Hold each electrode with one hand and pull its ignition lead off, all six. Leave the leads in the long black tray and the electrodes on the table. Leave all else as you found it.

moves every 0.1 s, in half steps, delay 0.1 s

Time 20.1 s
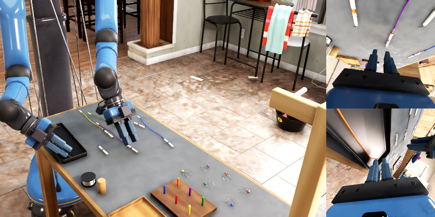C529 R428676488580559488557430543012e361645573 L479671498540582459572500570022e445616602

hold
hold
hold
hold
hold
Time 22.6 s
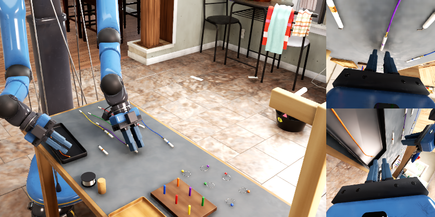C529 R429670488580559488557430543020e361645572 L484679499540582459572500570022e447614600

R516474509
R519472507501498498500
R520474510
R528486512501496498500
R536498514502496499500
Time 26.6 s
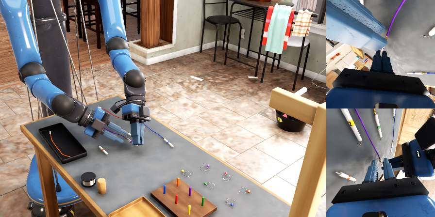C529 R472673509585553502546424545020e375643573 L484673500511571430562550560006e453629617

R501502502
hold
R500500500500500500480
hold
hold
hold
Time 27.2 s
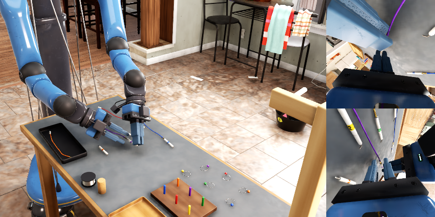C529 R473674510585553502546424545004e375643573 L484673500511571430562550560006e453629617

R499498502
hold
hold
R499498502
R497498505
R491498510
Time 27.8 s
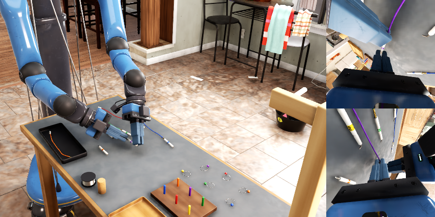C529 R473674510585553502546424545003e375643574 L484673500510571431562550561006e453629617

R486498515 L502498499
R480498520
R477500525
R474500528
R480498520502498501500
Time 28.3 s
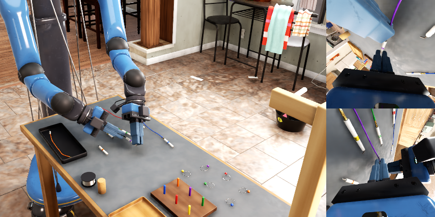C529 R468673515585553502546424545003e371646578 L484673500510571430562550560006e453629617

R492498508
R498500501
hold
hold
R494484498 L500500500501500498500
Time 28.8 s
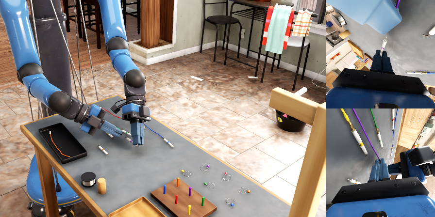C529 R467673516585553503546423545003e370646579 L484673500511571430562550560006e453629617

R486466496 L500500500503500495500
R474442497 L498502501508500492500
R463420500 L498502501511500489500
R453414514 L498502499515500483500
R446420533 L501502498518500480500
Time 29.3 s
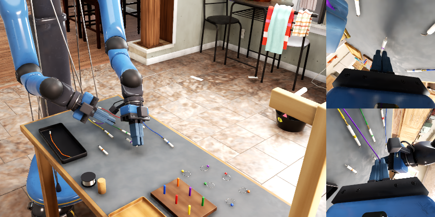C529 R459657516585553502547424545003e367647580 L484674500517575437566538564006e452627614

R443430551 L500506500520500478500
R442438561 L500508500523500477500
R445438560 L498508499523500477500
R450434547 L498508499520498480500
R461440523500500500500 L498512499517500484500
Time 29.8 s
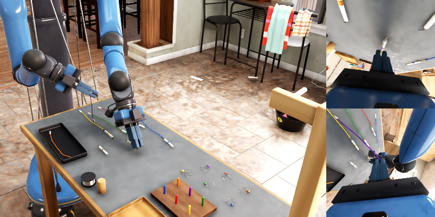C529 R443638530585553502547424545003e361649589 L484676499534581453571511569006e449619605

R466454497499502502500 L500512500514500487500
R461474481497504503500 L500512500509500490500
R451490473497506503500 L498512499
R440498469497506503500 L500506500501500498500
R432500467497506505500 L499500502500500500516
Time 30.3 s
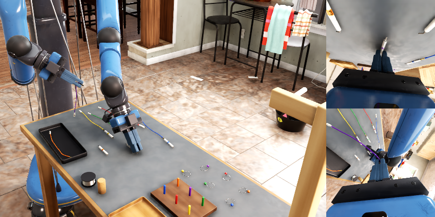C529 R430632525584555497550426545003e359649586 L484679499540582459572500570006e447614601

R431500465497508505500
R436500468495508505500 L500500500
R447500473497506505500
R458502478497506503500
R470510482497504503500
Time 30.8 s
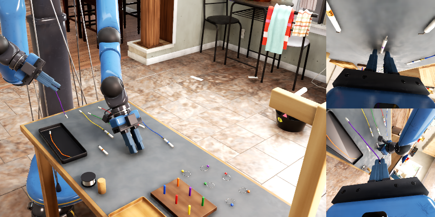C529 R414632517581558490556430544003e356649584 L484679499540582459572500570022e447614600

R481520487 L500496500
R498540483 L500484500
R513556474500502500500 L499470502502500501500
R528556458 L492450508505500503500
R540552442 L480438520509502506500
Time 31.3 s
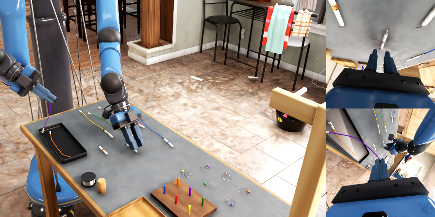C529 R416645508580558489557430543003e356649585 L482671500538584460572500569022e447616602

R544554435 L466458532517504513500
R541558439 L453492545524504519500
R538568444 L447508550527502524500
R532576451 L447514552527502524500
R525578461 L447512550527504524500
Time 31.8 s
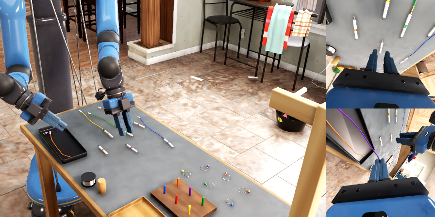C529 R426661494580558489557430543003e360647576 L471669511522595477574499567022e446619604

R518574472 L445514550527504524500
R511560482 L447514550527504524500
R507540489499500502510 L450514547525504521500
R503518497499500502509 L464510536519502515500
R500504500 L477506523511502511500
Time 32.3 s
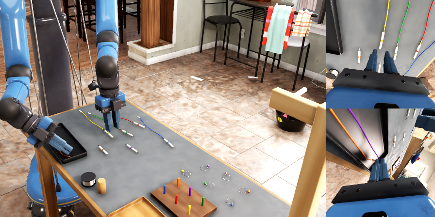C529 R429675489580559489557430544003e361646573 L458672523503600498576499565022e445619604

L489502511
hold
hold
hold
hold
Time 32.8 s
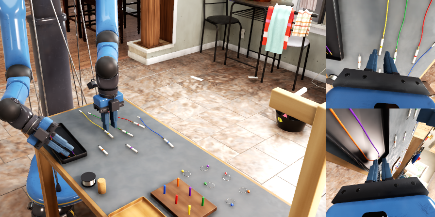C529 R429675489580559489557431543012e361646573 L457673525500600500577500564022e445619604

hold
hold
hold
hold
R500492500 L500506500
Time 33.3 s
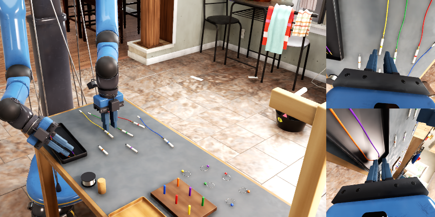C529 R429675489580559489557431543012e361646573 L457673525500600500577500564022e445619604

R500484500 L500516500
R500480500 L499530502
R501478502500500500508 L499538502
R503476511 L500532500
R503472519498500501500 L500520500500500500478
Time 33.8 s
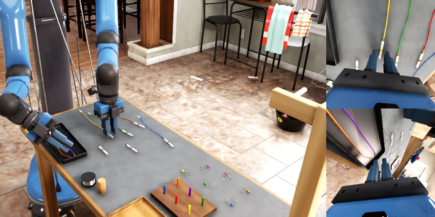C529 R430670490580559488558431543016e361646574 L457680525500600500577500564022e445619604

R503470526496502501500
R506472531496502501500
R507478537495500503500
R508486541495500503500 L500500500
R509494544493502502500
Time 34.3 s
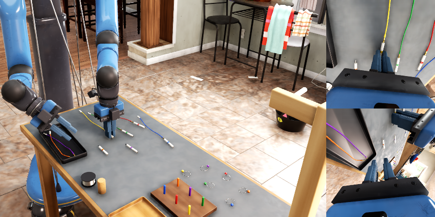C529 R431664499578560485560434546020e360648582 L457681525500600500577500564006e445619604

R512500549493500502500
R509502550493500504500
R510500548493502504500
R512500549493502502500
R512500549493500502500
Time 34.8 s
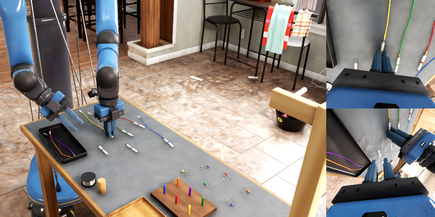C529 R434664513576561479562440549020e357650595 L457681525500600500577500564006e445619604

R512502549493500504500 L500494500498500501500
R515502545493500504500 L500486500495500505500
R520502543493500504500 L500484500491500510500
R525504540493500504500 L500484500488500515500
R525504538493500502500 L500486500484500521500
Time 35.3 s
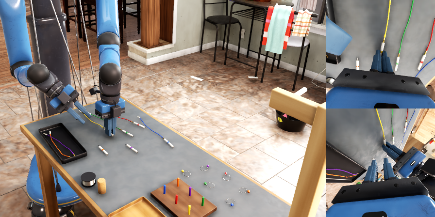C529 R439665525573563474565446553020e352651604 L456678525493600493576510564006e447622607

R525504531493500502500 L500488500481500524500
R522504518495500503500 L500490500482500522500
R519502507 L500492500485500519500
R516502500498500501500 L500496500490500514500
R516502500 L498498499494500507500
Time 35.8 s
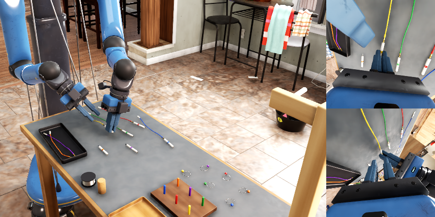C529 R445666529572563471566450556020e352651604 L457676525475594479573533561006e451628614

R510502501
L500498500499500502500
hold
hold
hold
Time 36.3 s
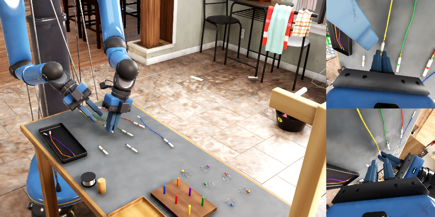C529 R446666529572563471566450556020e352651604 L456676525474594478572535560006e451628614

hold
hold
hold
hold
hold
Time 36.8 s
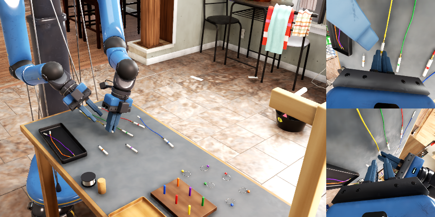C529 R446666529572563471566450556020e352651604 L456676525474594478572535560006e451628614

hold
hold
hold
hold
R503506503
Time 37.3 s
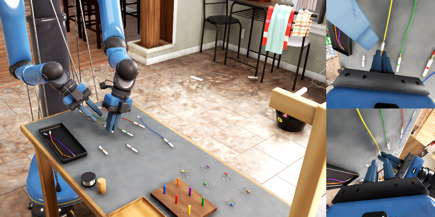C529 R446666529572563471566450556020e352651604 L456676525474594478572535560006e451628614

R507514506
R511526511
R515534514
R513530512
R510518509
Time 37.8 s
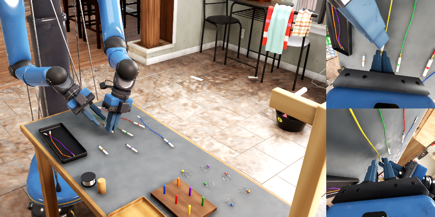C529 R449673532572563471566450556020e351651605 L456676525474594478572535560006e451628614

R505508503
hold
hold
R499498502500500500480
hold
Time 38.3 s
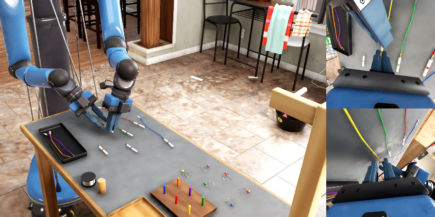C529 R450674533572563471566450556020e351651605 L456676525474594478572535560006e451628614

R500500500
hold
hold
hold
R499498502
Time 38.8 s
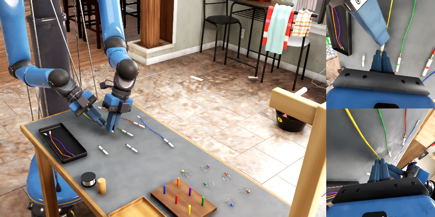C529 R450674533572563471566450556003e351651605 L457676525474594478572534560006e451628614

R499498504
R497498505
R493498511
R488498515
R484496523
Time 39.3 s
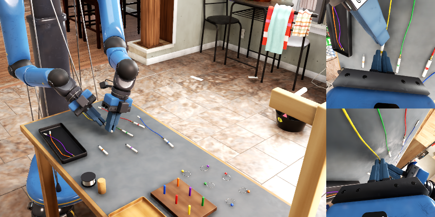C529 R449674534572563470567450556003e349651606 L456676525472594479572534560006e451628614

R480496528
R481496524
R485498517
hold
hold
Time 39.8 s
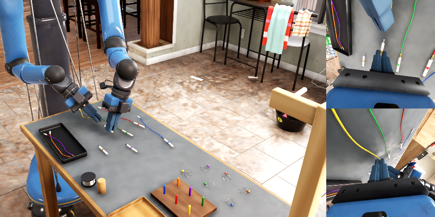C529 R445673539572563471566450556003e345650610 L456676525474594478572535560006e451628614

hold
R489488493 L500500500503500497500
R477472484 L500502500506500493500
R462452471 L499502502509500490500
R450434462 L499504502512500485500
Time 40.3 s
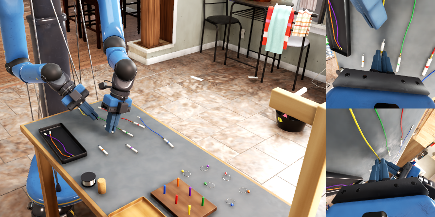C529 R440667535572563471566450556003e346650610 L456676525478596482573529562006e450627613

R448420461 L500508500516500479500
R452410469 L500512500519500476500
R456406493 L500512500518500478500
R461406514 L502512501515500481500
R469410515499502502500 L501514502509500488500
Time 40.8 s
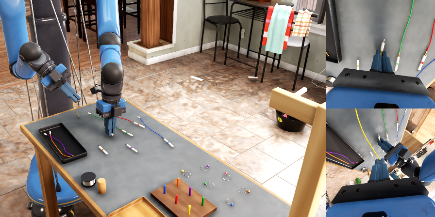C529 R427643530572563471566450556003e351651605 L457680525497600498577504564006e446620605

R475420500497502503500 L499512502504500493500
R476448481497502505500 L500508500
R473476468496502507500 L501502498501500498516
R471492463494504507500 L500500500500500500500
R469498463494504507500
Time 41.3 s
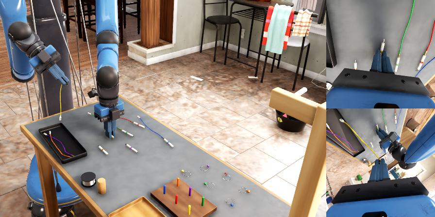C529 R418631524568566466570456556003e356650595 L457681525500600500577500564006e445619604

R469498463494504507500
R470502465494504507500
R477508471496504507500 L500500500
R485518477497502505500 L500498500
R497540479 L500488500
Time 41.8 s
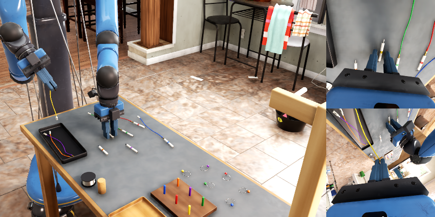C529 R412635516563568462574462556003e357650592 L457681525500600500577500564022e445619604

R513558474 L504476501
R530558458 L522462504500494500500
R541552441 L544458507500488500500
R545556433 L562472508500482500500
R544562435 L570492510502480501500
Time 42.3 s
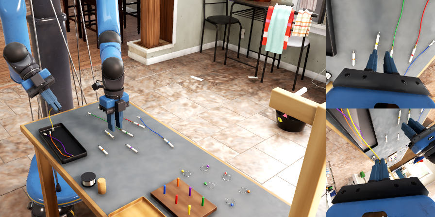C529 R421649503563568463574462556003e358650590 L465673526500600499571500570022e449619605

R538572444 L556498509502484501500
R531578452 L534498505500490500500
R524578463 L514498504
R517574474 L501500502500498500500
R510560484 L500500500
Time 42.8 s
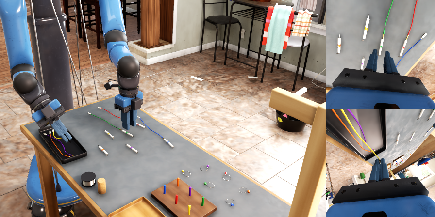C529 R429670491563568462574462556003e361649585 L474673528500600500565500576022e453618605

R506540491500502500510
R503520497 L500498500
hold
hold
hold
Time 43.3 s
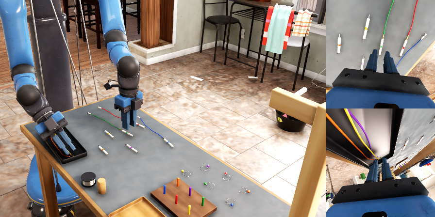C529 R430676490563568462574462555013e361649585 L474673528500600500564500576022e453618605

hold
hold
hold
hold
hold
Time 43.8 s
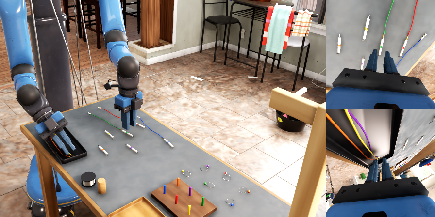C529 R430676490563568462574462555013e361649585 L474673528500600500564500576022e453618605

hold
hold
hold
hold
hold
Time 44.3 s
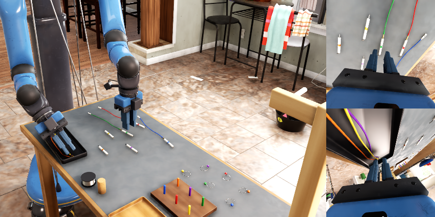C529 R430676490563568462574462555013e361649585 L474673528500600500564500576022e453618605

hold
hold
hold
hold
hold
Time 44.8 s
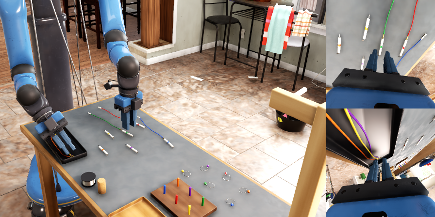C529 R430676490563568462574462555013e361649585 L474673528500600500564500576022e453618605

hold
hold
hold
hold
hold
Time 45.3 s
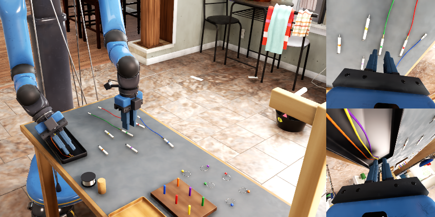C529 R430676490563568462574462555013e361649585 L474673528500600500564500576022e453618605

R499492502 L500508500
R499484502500500500507 L500516500
R500480500 L500528500
R503478503 L499536502
R508470510500498500500 L500532500
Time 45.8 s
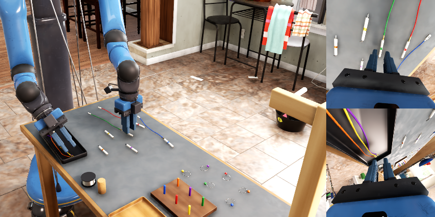C529 R430672490563568462574462555020e361649585 L474679528500600500564500576022e453618605

R514466516500496500500 L500520500498500499478
R519468522501496498500 L500508500
R520472526502496499500
R524484533502494499500
R531496537503492497500
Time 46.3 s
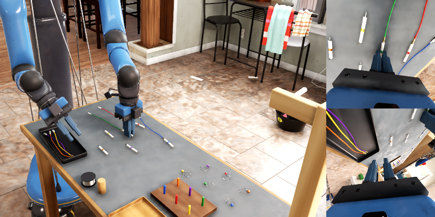C529 R435664497565568465572461558020e362649585 L474682528500600499564501576006e453618605

R535502540503492497500
R534500542503494497500
R532502542503494497500
R532502542503492497500
R535502540503492497500
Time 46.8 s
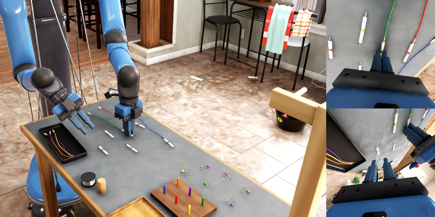C529 R444665508569567472566457561020e362649589 L474682528500600500564501576006e453618605

R535502540503492497500
R532502542503494497500 L500492500499500502500
R532500542503494497500 L500486500497500503500
R533500540503492497500 L500484500490500508500
R533500540503492497500 L499484502484500512500
